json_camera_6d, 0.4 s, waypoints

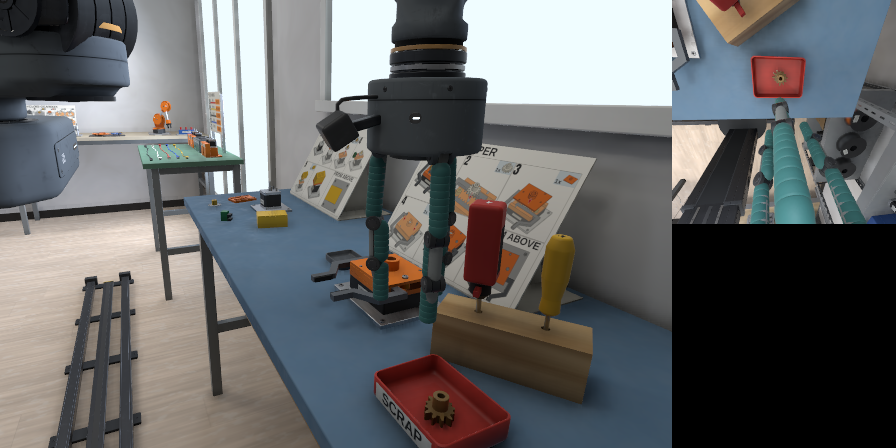R 78 66 410, 0 96 28, 94 9 -32, 53. Base. Camera 1199, 2 -96 -29
{"arm": {"position": [0.078, 0.066, 0.410], "rotation": [0.334, -0.266, 0.904, 0.942, 0.091, -0.322], "gripper": 0.053}, "base": [0.000, 0.000, 0.000]}

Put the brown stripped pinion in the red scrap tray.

{"arm": {"position": [0.068, 0.056, 0.402], "rotation": [0.335, -0.262, 0.905, 0.942, 0.105, -0.318], "gripper": 0.072}, "base": [0.000, 0.000, 0.000]}
